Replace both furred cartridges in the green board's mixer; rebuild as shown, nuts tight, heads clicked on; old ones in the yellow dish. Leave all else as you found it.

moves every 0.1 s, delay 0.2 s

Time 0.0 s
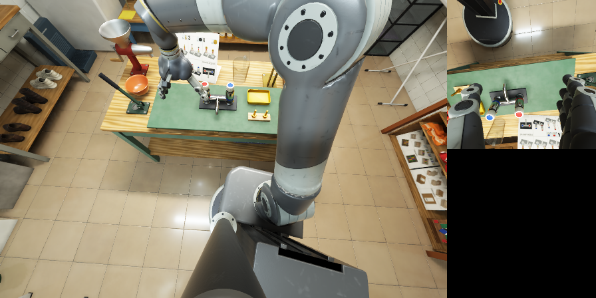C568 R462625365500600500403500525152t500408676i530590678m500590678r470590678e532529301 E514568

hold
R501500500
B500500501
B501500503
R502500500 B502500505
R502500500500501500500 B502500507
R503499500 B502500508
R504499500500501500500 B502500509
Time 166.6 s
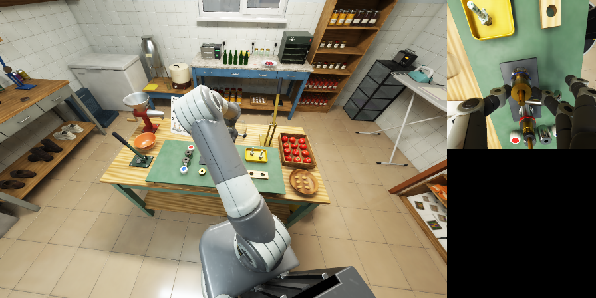C549 R511680410498600497457496410035t500469676i530594676m500528678r470594676e485557334 E481549

hold
R501500500499498499500t500515496m500478493
R501500500500497499500t500505499m500492498e497503500
R501500500500497500500t500499500m500501500e495504499
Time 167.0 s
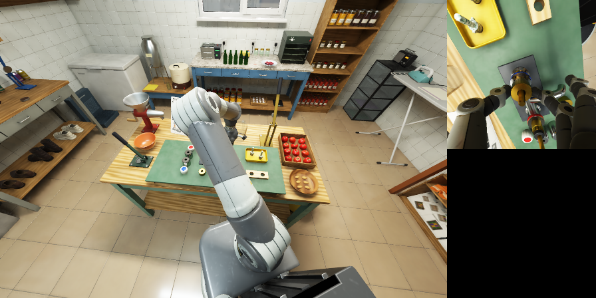C549 R511680410498600496454496411035t500469676i530594676m500528678r470594676e484558334 E481549

R501500499500493500500t500498500m500501500e496503500
R500500500500474500500t500497500m500503500
R500500500500454500500t500496500m500503500
R500499500500445500500t500491500i500514493m500509500r500514493
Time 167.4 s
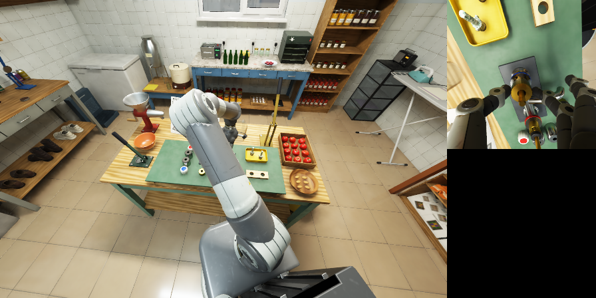C549 R511680410499600496471496404040t500467676i530594676m500531678r470594676e484558334 E481549

R500499500500443500500t500493500i500517491m500507500r500520489
R499499500500443500500i500521488
R499500500500443500500t500498500i500515490r500517488
R500500500500444500500i500512491
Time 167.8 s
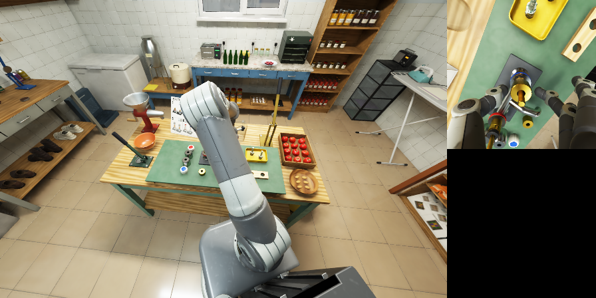C549 R511680410502600497555496416055t500460676i530610668m500538678r470611667e493552334 E481549

R500500499500444500500i500509493r500509493
R500500499499444500500r500505496
R500499500499444500500
R500499500500444500500i500501499
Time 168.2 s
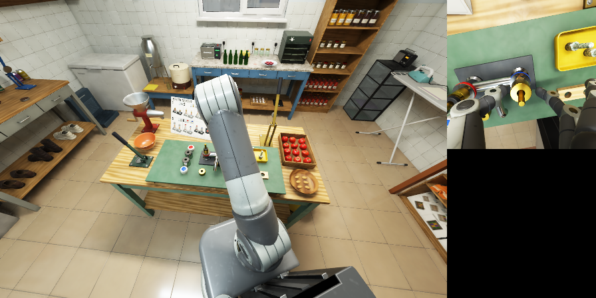C549 R511680410504600499599496488056t500459676i530624658m500539678r470623658e501548334 E481549

R500500499500444500500
R500500499500444500500
R500500500500444501500
R501500500499445501500
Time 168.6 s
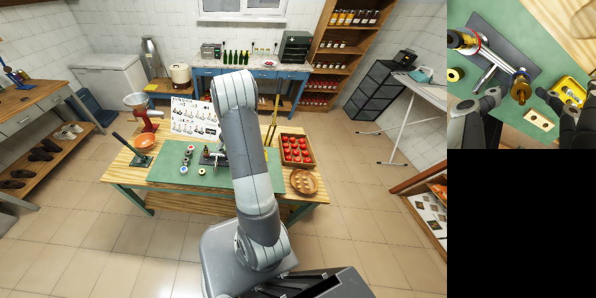C549 R511680410504600503572495569056t500459676i530624657m500539678r470624657e511545334 E481549

R501500500499446500500
R500500500500447500500
R500500500500447500500
R501499500500447500500
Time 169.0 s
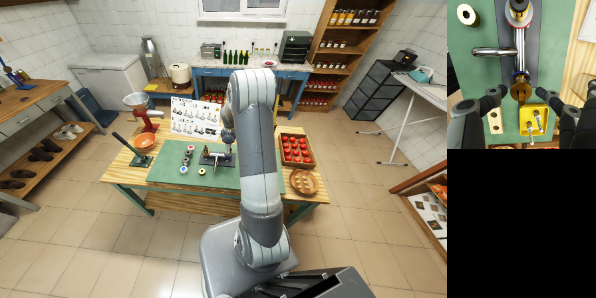C549 R511680410500600504496496600056t500459676i530625657m500539678r470624657e521544335 E481549

R500500500500447500500
R500500500499446500500
R500500500499446500500e525505506
R501500500500447500500
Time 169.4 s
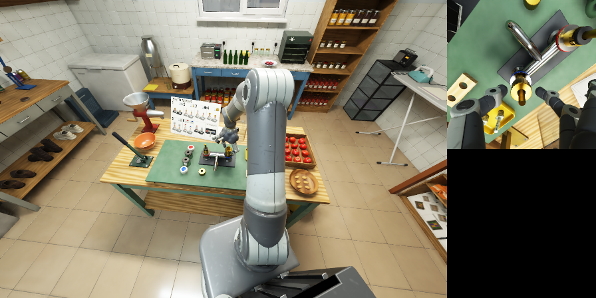C549 R511680410498600503424496564056t500459676i530625657m500539678r470624657e530545337 E481549

R501500500500447500500
R499500500499446500500
R499500501499446500500
R500501501500447500500
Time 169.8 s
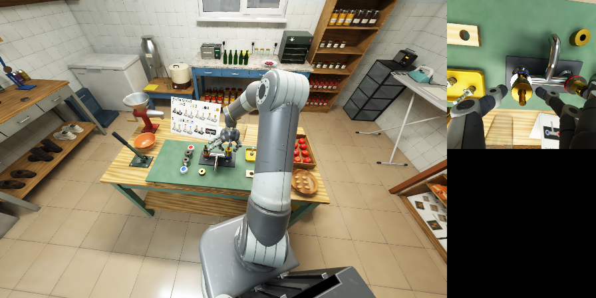C549 R511680410497600500401497487056t500459676i530625657m500539678r470624657e539548339 E481549

R501500500500447500500
R500500499499446500500
R499500500500446500500e518511506
R500501501500454500500
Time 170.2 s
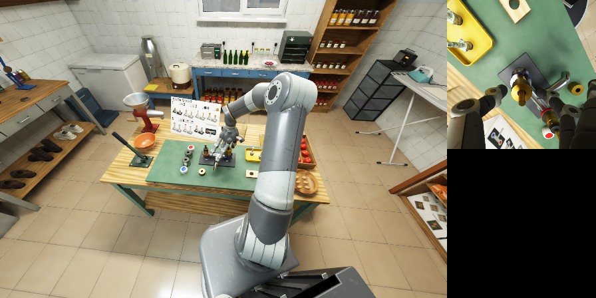C549 R511680410498600497443496418056t500459676i530625657m500539678r470624657e546551341 E481549

R501500501500475500500
R499500500500493500500
hold
hold
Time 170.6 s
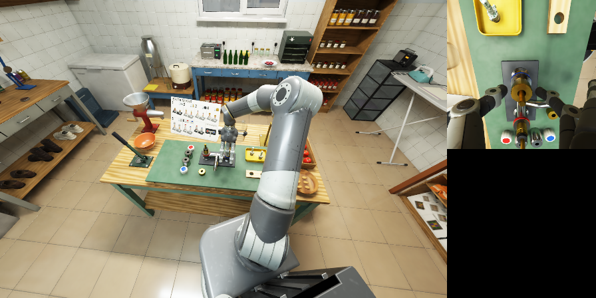C549 R511680410500600496484496401056t500459676i530625657m500539678r470624657e550554342 E481549

Rt500505500m500495500
hold
Rt500505500m500495500
Rt500505500m500495500
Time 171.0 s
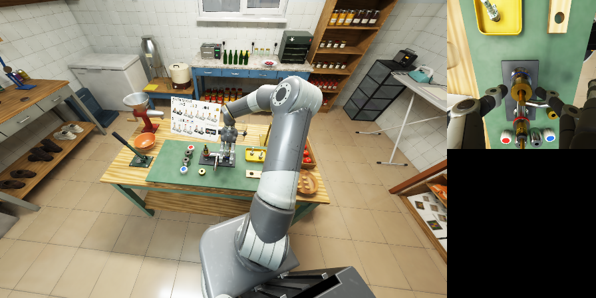C549 R511680410500600496483496401050t500462676i530625657m500536678r470624657e550554342 E481549

Rt500505500m500495500
Rt500505500m500495500
Rt500505500m500495500
Rt500501499m500497499
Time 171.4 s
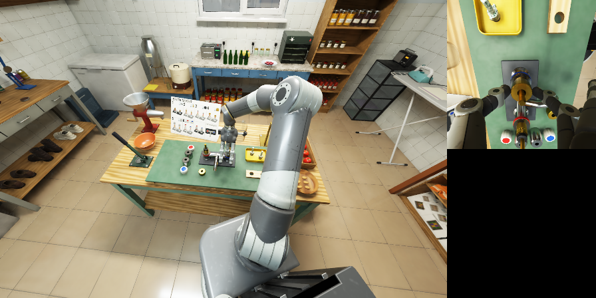C549 R511680410500600496483496402040t500467676i530625657m500531678r470624657e550554342 E481549

Rt500508498i500496504m500486496r500496503
Rt500515495i500493506m500475491r500493506
R500500500500506500500t500519494i500493506m500471489r500492506
R501499500500526500500t500519494i500492506r500492506
R501499500500544500500t500519494i500492506m500471489r500492506
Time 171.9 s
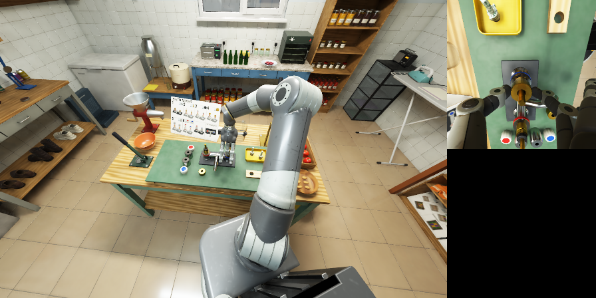C549 R511680410499600496479496402036t500469675i530619662m500529678r470619662e550553342 E481549

R500499500500551500500i500492506r500492505
R500499499500552500500i500492505r500492505
R500499499500552500500i500492505r500492505
R500499500500552500500i500492505r500492505
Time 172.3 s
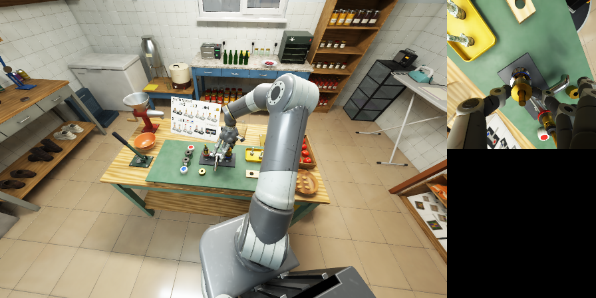C549 R511680410497600498419496441036t500469675i530610668m500529678r470609669e545550341 E481549

R500499500500552500500i500492505r500492505
R500499500501552500500r500491504
R500499500501551500500
R500499500500551500500i500499500r500495502
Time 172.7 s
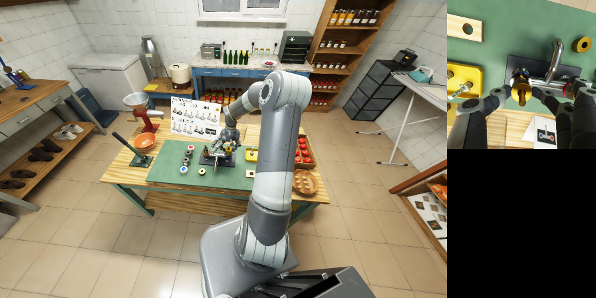C549 R511681410496600501404496527036t500469675i530600674m500529678r470598675e538547339 E481549

R500499500500552500500
R500499500500552500500
R500499500500551500500i500497501
R500499500500552500500
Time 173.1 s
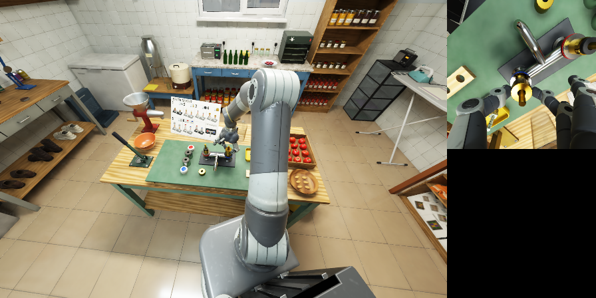C549 R511681410498600503444496583036t500469675i530600674m500528678r470595676e529545337 E481549

R500499500501554500500
R500499500501554500500i500497501
R500499500500554500500
R500499501500554500500
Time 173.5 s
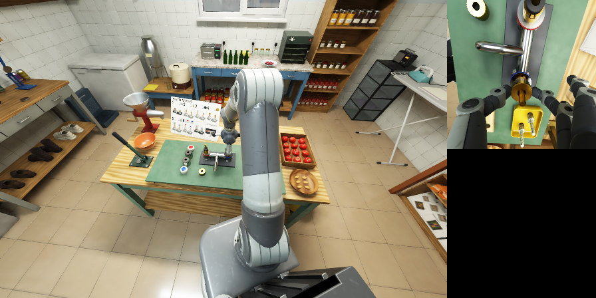C549 R511681410501600504522496597036t500469675i530596676m500528678r470595676e520544335 E481549

R501499501500554500500
R501499500500555499500e481504499
R501499500500556499500
R501499500500557500500
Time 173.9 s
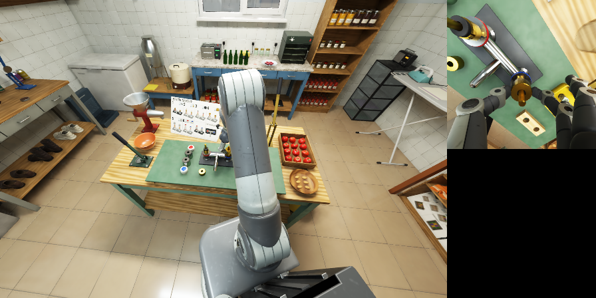C549 R511681410503600502588496548036t500469675i530595676m500528678r470595676e511546335 E481549

R501499500500557500500
R501499500500556499500
R501499500500556499500
R501499500501557500500
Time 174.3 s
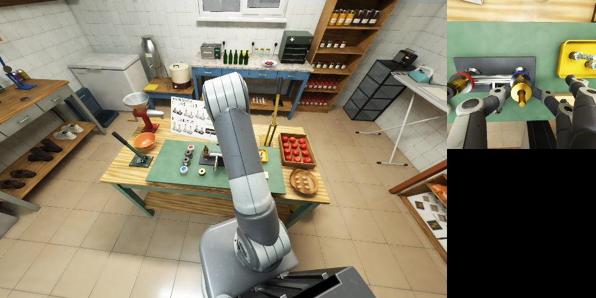C549 R511681410503600498593496463036t500469675i530595676m500528678r470595676e501549335 E481549

R501499500500557500500
R501499500500556500500
R501499500500556499500
R501499500500557499500
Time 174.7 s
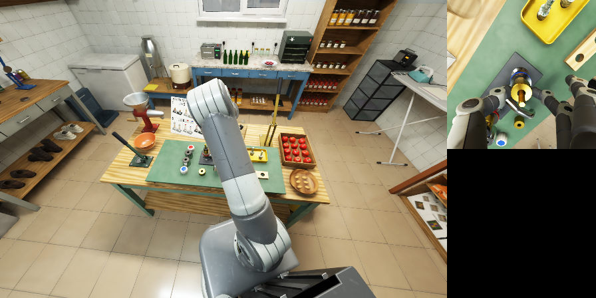C549 R511681410501600496531496405036t500469675i530595676m500528678r470595676e492553335 E481549

R501499500500556500500e482510499
R501499500500539500500
R501499500500516500500
hold
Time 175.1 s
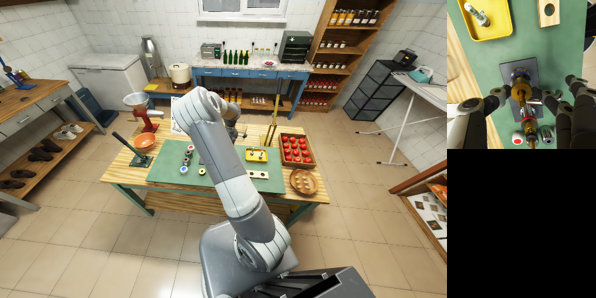C549 R511681410498600497456496410036t500469675i530595676m500528678r470595676e484558334 E481549

hold
R500499500500498500500t500513496m500481494
R500499500500498500500t500503499m500495499e497502499
R500499500500497500500t500499500m500501500e494504499
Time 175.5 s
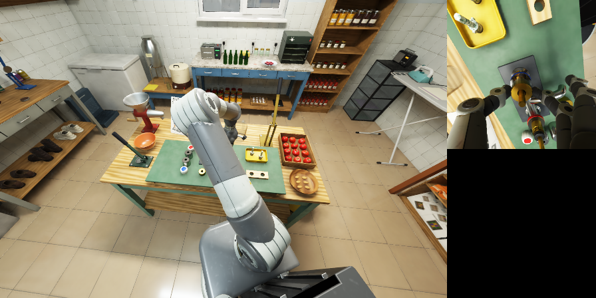C549 R511681410498600497454496411036t500469675i530595676m500529678r470595676e484558334 E481549

R500499499500493500500t500497500m500502500e495503499
R500499499500474500500t500497500m500503500
R500500499500454500500t500495500i500504498m500505500r500504498
R501500500500445500500t500492500i500515492m500507500r500515492
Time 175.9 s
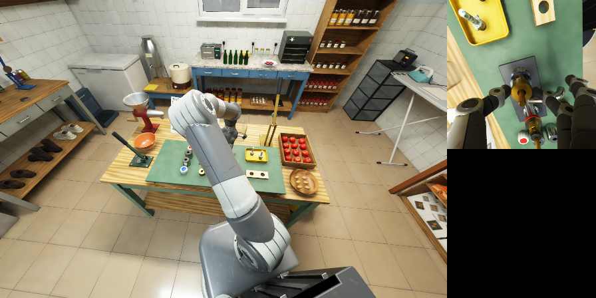C549 R511681410499600497472496404042t500466676i530595676m500532678r470595676e484558334 E481549

R500500500500443500500t500494500i500517491r500517491
R499500500500443500500i500516490r500516490
R500500500500444500500i500515490r500515490
R500500500500444500500i500513491r500513491
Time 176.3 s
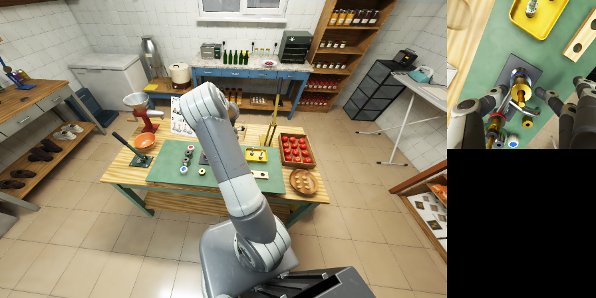C549 R511681410502600497555496417054t500460676i530610668m500538678r470611668e492553335 E481549

R500500499500444500500i500510492r500510493
R500500499500444500500
R500499500500444500500i500503497r500502498
R500499500500444500500i500504496
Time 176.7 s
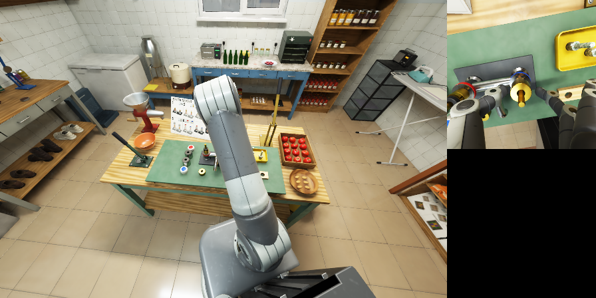C549 R511681410504600500599496489055t500460676i530622660m500538678r470623659e501549334 E481549

R500500500500444500500
R500500499500444500500i500505496
R500499500500444500500i500503497
R501500500499445500500i500503497
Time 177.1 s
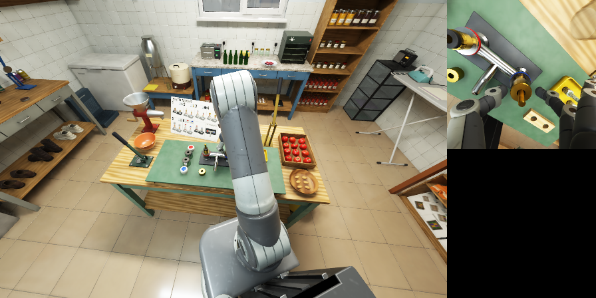C549 R511681410503600503572496569055t500460676i530622659m500538678r470625657e511545334 E481549

R501500499499446500500i500501499
R500500500500447500500
R500500500500447500500
R500500500500446500500
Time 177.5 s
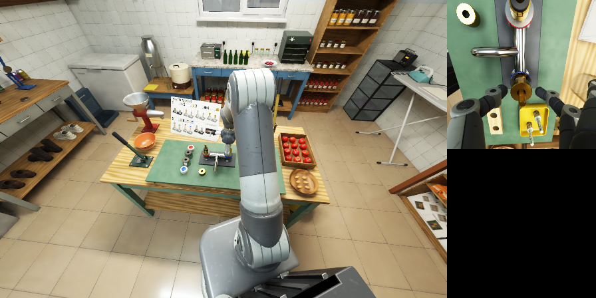C549 R511681410500600504497496600055t500460676i530625657m500538678r470625657e520544335 E481549

R501500500499447500500
R501500500499447500500e526504505
R500500500500447501500
R501500500500447501500
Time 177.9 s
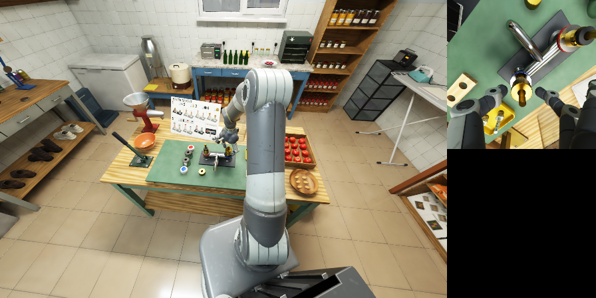C549 R511681410498600503424496564055t500460676i530625657m500538678r470625657e531545337 E481549

R500500501500446500500
R499500501500446500500
R500500500499447500500
R501500500500447500500
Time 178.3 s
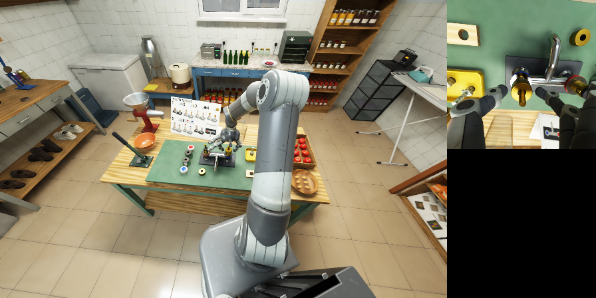C549 R511681410496600500401496487055t500460676i530625657m500538678r470625657e540548339 E481549

R500500500500446500500
R499500500500446499500
R499500500500447500500e516510506
R500501500500454500500
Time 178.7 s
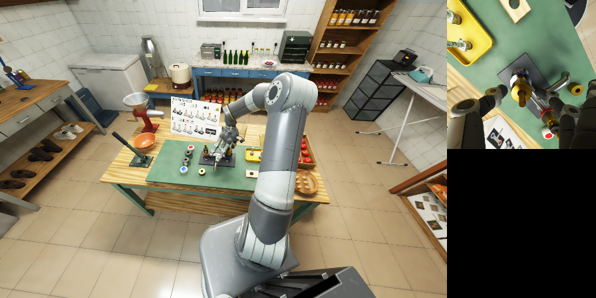C549 R511680410498600497444496417055t500460676i530625657m500538678r470625657e546551341 E481549

R501500501500475500500
R499500500500493500500
hold
hold
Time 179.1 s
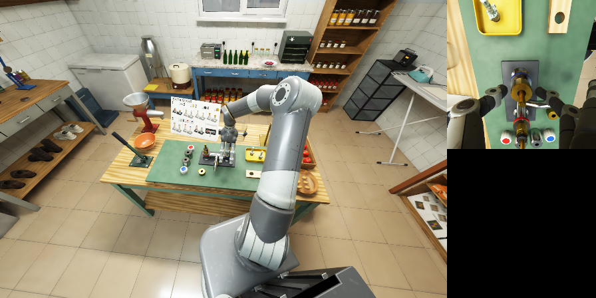C549 R511681410499600496484496401055t500460676i530625657m500538678r470625657e550554342 E481549

Rt500505500m500495500
hold
Rm500495500
Rt500505500m500495500
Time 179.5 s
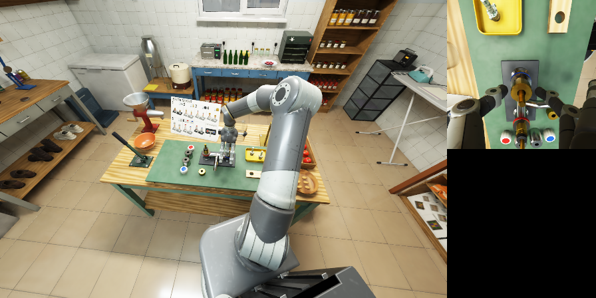C549 R511681410499600496483496401050t500462676i530625657m500535678r470625657e550554342 E481549

Rt500505500m500495500
Rm500495500
Rt500504500m500495500
Rt500501500m500497499
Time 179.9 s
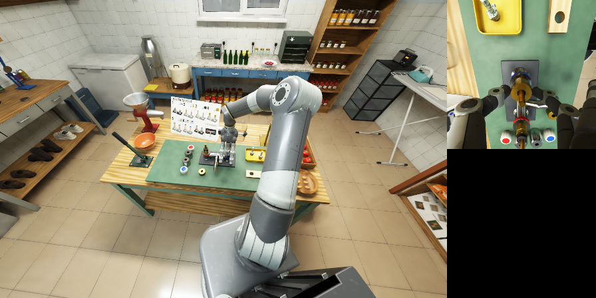C549 R511681410499600496483496402039t500467676i530625657m500530679r470625657e550554342 E481549

Rt500509498i500496504m500485496r500496503
Rt500517495i500493506m500474490r500493506
R500500500500506500500t500521493i500493506m500468487r500493506
R501500500500527500500i500492506r500492506
R501499500500546500500t500521493i500492506m500468487r500492506
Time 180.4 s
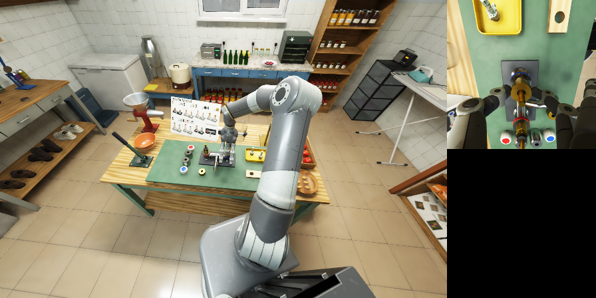C549 R511681410499600496480496402035t500469676i530619662m500528678r470619662e550553342 E481549

R500499500500553500500i500492506r500492506
R501499500500553500500i500492505r500492505
R500499500500552500500i500492505r500492505
R500499500500552500500i500492505r500492505
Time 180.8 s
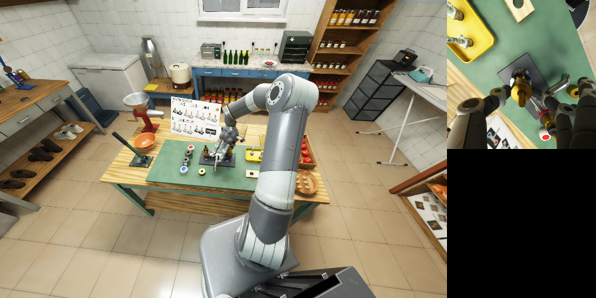C549 R511681410497600498418496443035t500470675i530610668m500528678r470610668e544550341 E481549

R500499500500551500500i500492505r500492505
R500499500500551500500
R501499500500552500500
R500499500500552500500
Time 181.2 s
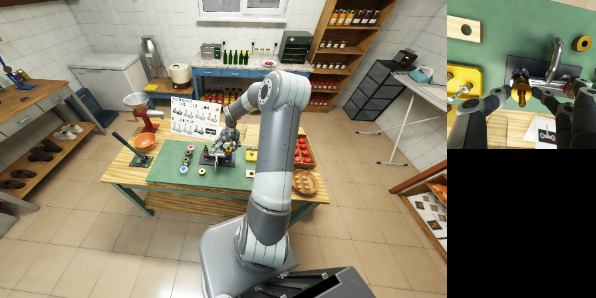C549 R511681410496600501402496519035t500470675i530601674m500528678r470601674e537547339 E481549

R500499500501551500500
R500499500501551500500
R501499500500552500500
R501499501500553500500
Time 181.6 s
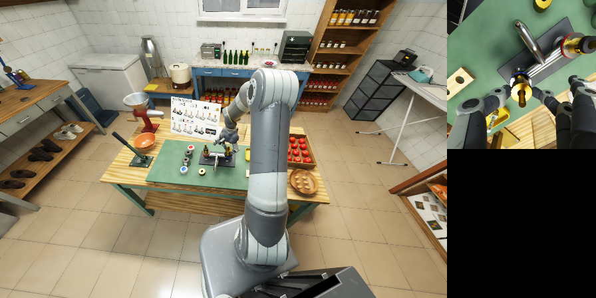C549 R511681410498600504445496583035t500470675i530600675m500528678r470599675e529545337 E481549

R501499501500553500500
R501499500500554500500
R501499500500554500500e481501498
R501499500500555499500
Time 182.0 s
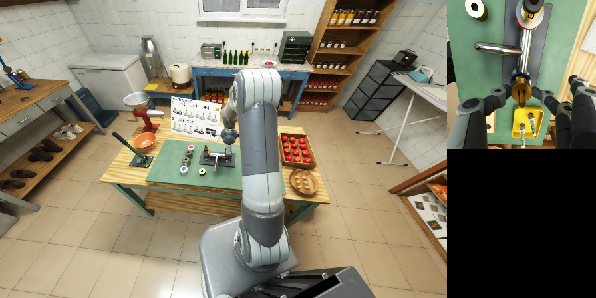C549 R511681410501600504524496597035t500470675i530600675m500528678r470599675e519545336 E481549

R501499500500556499500
R501499500500557500500
R501499500501557500500
R501499500500557499500
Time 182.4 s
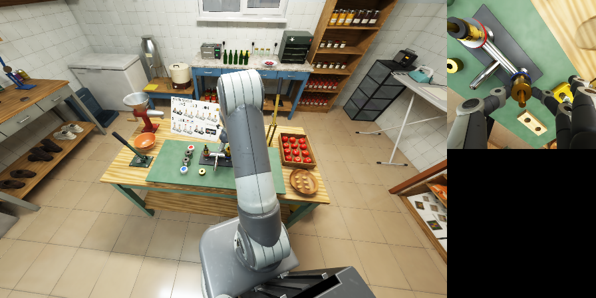C549 R511681410503600501589496545035t500469675i530600675m500528678r470599675e510546335 E481549

R501499500500557499500
R501499500500557500500
R501499500500557500500
R501499500500556499500e482508500
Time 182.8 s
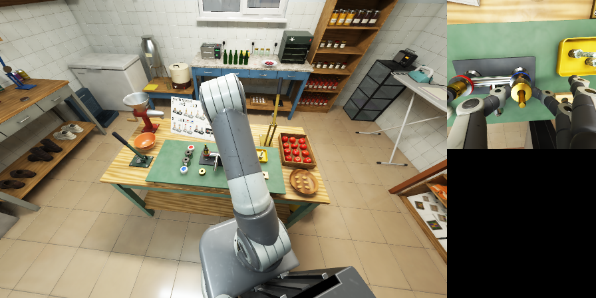C549 R511681410503600498591496459035t500469676i530600675m500528678r470599675e500550335 E481549

R501499500500556499500
R501499500500557500500
R501499500500557500500
R501499500500557500500
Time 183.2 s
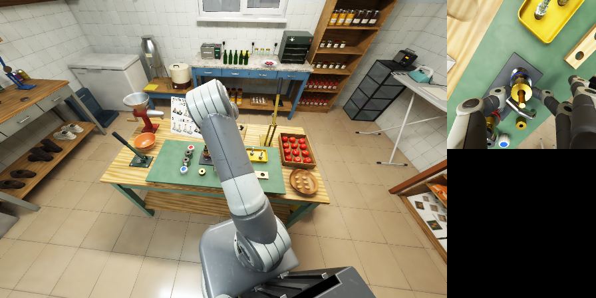C549 R511681410501600496527496404035t500469675i530600675m500528678r470599675e492554335 E481549

R501499500500554500500
R501499500500535500500
hold
hold
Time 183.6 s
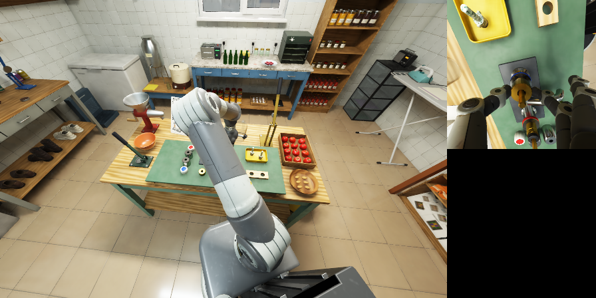C549 R511681410498600497455496411035t500470675i530600675m500528678r470599675e484558335 E481549

hold
Rt500512496m500481494
R500499500500499500500t500501500m500498500e496502499
R500498500t500499500m500501500e494504499
R500496500t500497500m500502500e493504498
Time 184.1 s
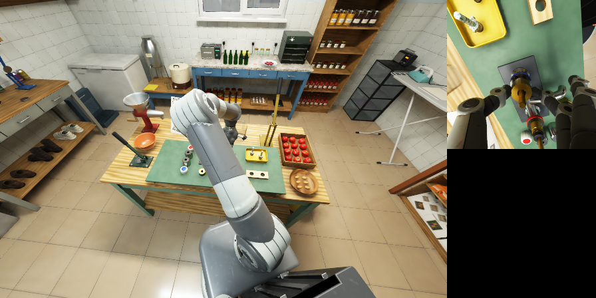C549 R511681410498600497455496411036t500469675i530600675m500529678r470599675e483559335 E481549

R500489499500501500500t500496500m500502500e491502495
R500481499500502500500t500493500i500506497m500506499r500506497e491500492
R500473500i500514491m500507499r500514491
R499470499499496499500t500495500i500514491m500505500r500514491
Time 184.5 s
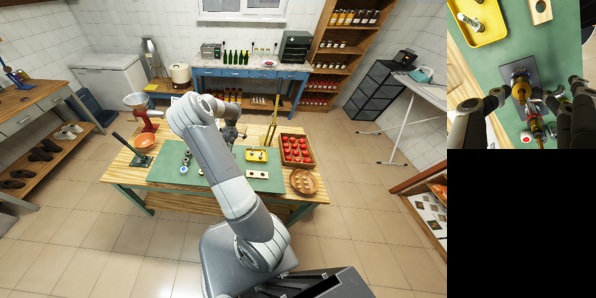C549 R511678410498600497454496411042t500466676i530600675m500532679r470599675e479560332 E481549

R496475497499477499500i500511492m500502500r500512491
R490483494500457500500i500511491r500513490
R486489491500448500500i500510492r500511491
R484491489499447500500i500508493
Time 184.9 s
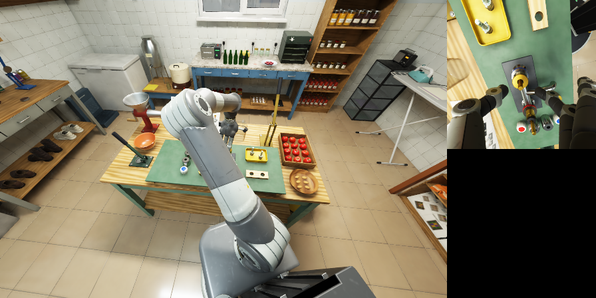C549 R509666409499600496476496403053t500461676i530615665m500538678r470614665e483552327 E481549

R482493490499447500500i500505496
R482495490500447500500
R483495489500448500500i500504497r500501499
R483495488500448500500i500502498
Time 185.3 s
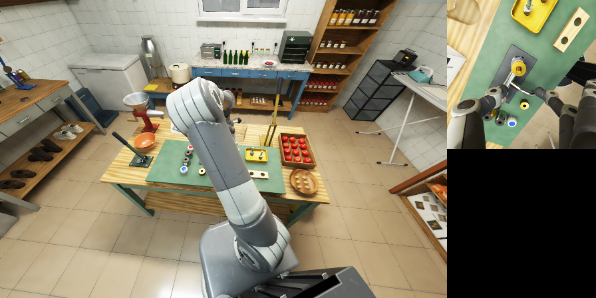C549 R502663405502600497555496417053t500461676i530622659m500537678r470624658e490544321 E481549

R482496488499447500500
R482496489499447500500
R482496489500448500500i500502498
R482497488500447500500
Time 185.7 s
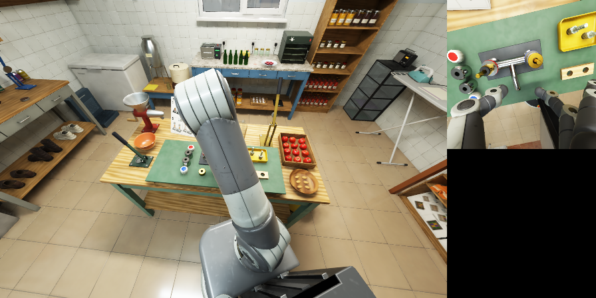C549 R494661400504600499599496484053t500461676i530623659m500537678r470625657e496538316 E481549

R482498488500447500500
R483499489500448500500
R483501490499448500500
R483503489499447500500
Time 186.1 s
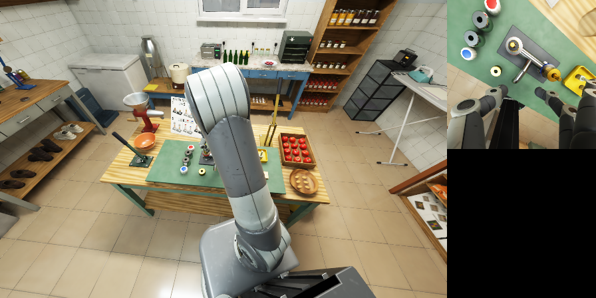C549 R486660395504600503579495561053t500461676i530623659m500537678r470625657e501534313 E481549

R483505489500447500500
R484508489500447500500
R485511490499448500500
R486513492499448500500
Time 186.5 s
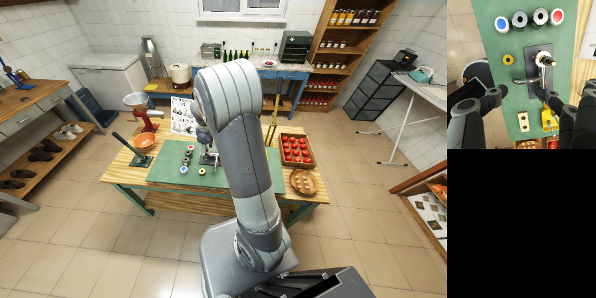C549 R479661390501600505508495600053t500461676i530623659m500537678r470625657e505533313 E481549

R488515493499447500500
R490517493500447501500
R492518494500447501500
R493519495500447500500
